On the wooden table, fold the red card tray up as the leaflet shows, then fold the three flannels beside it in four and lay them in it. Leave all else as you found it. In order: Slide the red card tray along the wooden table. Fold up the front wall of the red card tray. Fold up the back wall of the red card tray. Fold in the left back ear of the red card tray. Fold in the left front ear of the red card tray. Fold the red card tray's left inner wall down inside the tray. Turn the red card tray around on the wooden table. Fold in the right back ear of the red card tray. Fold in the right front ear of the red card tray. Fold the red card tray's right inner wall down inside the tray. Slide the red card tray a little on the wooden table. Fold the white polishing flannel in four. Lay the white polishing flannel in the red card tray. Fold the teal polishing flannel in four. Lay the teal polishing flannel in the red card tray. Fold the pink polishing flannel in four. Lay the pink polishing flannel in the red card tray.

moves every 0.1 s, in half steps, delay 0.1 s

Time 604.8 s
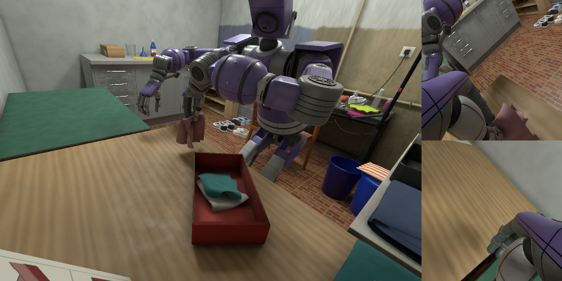C527 R439578465500600500455500411047t515516624i521577626m503578625r487578622e473523557 L491564421498600504536505407000t514465625i517450625m503451626r487453622e560525360

L560500468503524501500
L557506467503524501500
L556506468503524498500
L557504467503524498500
L552506471502522499500e542498492
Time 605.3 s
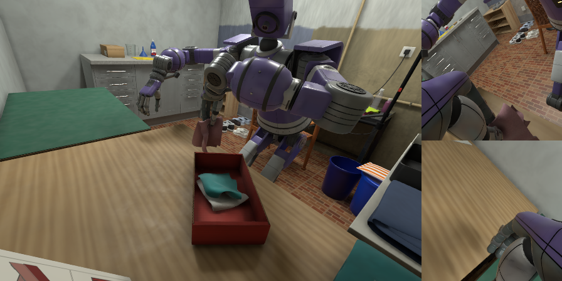C527 R439578465500600500455500411047t515516624i521577626m504578625r487578622e473523557 L509564412499600508512508401000t515465625i517450625m503451626r487453622e576527355

L531504482502514499500
hold
L500500500
L500500500
hold
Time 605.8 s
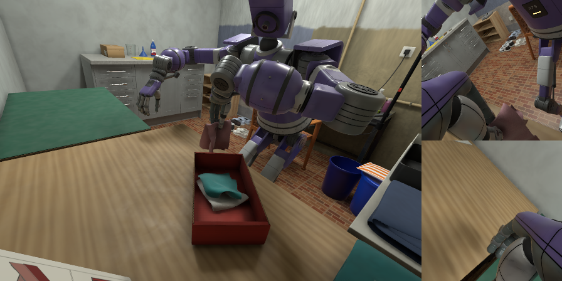C527 R438578465500600500455500411047t515516624i521577626m503578625r487578622e473523557 L513564410500600509506509401000t515465625i517450625m503451626r487453622e579527355

hold
hold
hold
hold
hold
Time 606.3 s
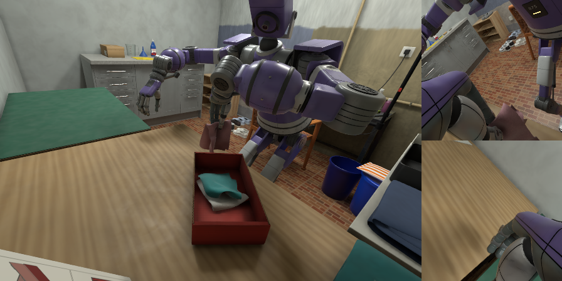C527 R439578465500600500455500411047t515516624i521577626m503578625r487578622e473523557 L514565409500600509506509401000t515465625i517450625m503451626r487453622e579527355

hold
hold
hold
hold
hold
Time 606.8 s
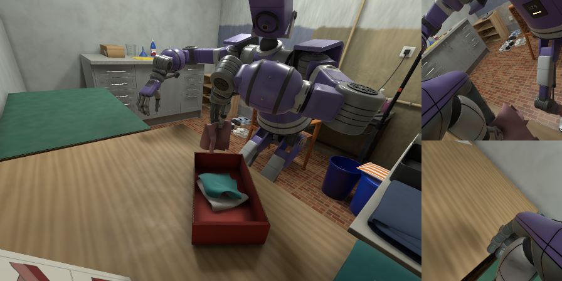C527 R439578465500600500455500411047t515516624i521577626m504578625r487578622e473523557 L513565409500600509506509401000t515465625i517450625m503451626r487453622e579527355

hold
hold
hold
L495510496503498501500
L492520491506494501500
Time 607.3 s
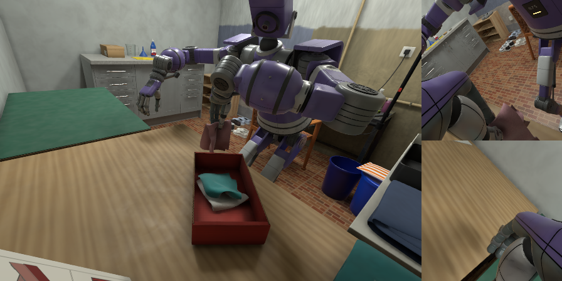C527 R439578465500600500455500411047t515516624i521577626m504578625r487578622e473523557 L513565409500600509506509401000t515465625i517450625m503451626r487453622e579527355

L491524489506492501500
L490522488506492501500
L494516473507494500500
L499512458508494502500
L502510451507492503500
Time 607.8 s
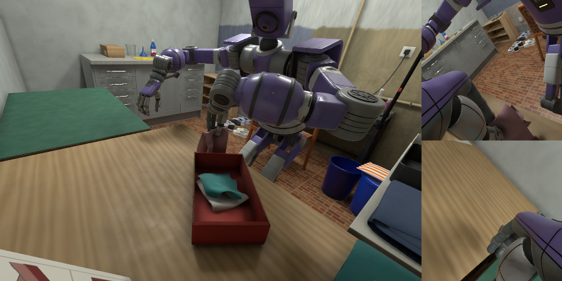C527 R439578465500600500455500411047t515516624i521577626m504578625r487578622e473523557 L511570404498599515512515402000t515465625i517450625m503451626r487453622e581530355

L503510450506492501500
L503512450506492501500
L502512451507492500500
L502510451507492500500
L503510453506492501500e513496498
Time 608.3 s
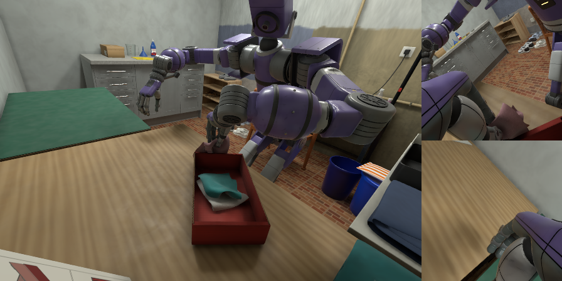C527 R439578465500600500455500411047t515516624i521577626m503578625r487578622e473523557 L512573391495597522520522405000t515465625i517450625m503451626r487453622e587532355

L503510457504494502500
L505508463504494502500
L504510466504492499500
L504510466504492499500
L504510466503494501500
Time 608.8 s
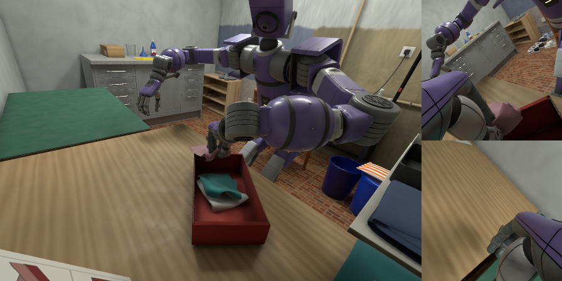C527 R439578465500600500455500411047t515516624i521577626m503578625r487578622e473523557 L513576380493596526526527407000t514465625i517450625m503451626r487453622e591532355

L504510466504494502500
L504508466504494502500
L504508469503494501500
L504506481
L501502494500498500500
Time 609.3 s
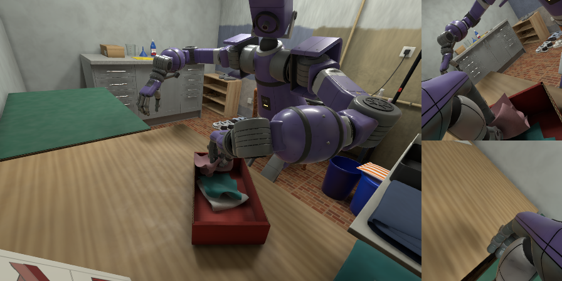C527 R439578465500600500455500411047t515516624i521577626m504578625r487578622e473523557 L514578371490595529531531410000t514465625i517450625m503451626r487453622e592534355

hold
hold
hold
L502504489503500501500
L503508479
L504510476
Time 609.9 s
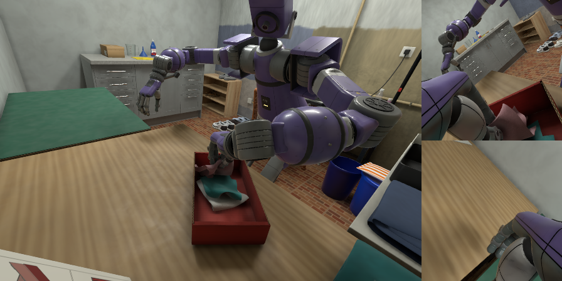C527 R439578465500600500455500411047t515516624i521577626m504578625r487578622e473523557 L514578370490595530531531410000t514465625i517450625m503451626r487453622e592534355

L504508476501498502500
L503508479503498501500
L505508478
L504510476501498502500
L504510476501498502500
